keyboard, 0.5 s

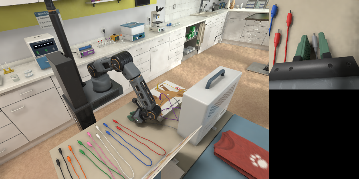R -79 672 633, -75 53 40, 47 0 88, 23. Base. Camera 699, -5 58 81, 100 8 0

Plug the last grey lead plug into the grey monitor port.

> f5 q1 x23
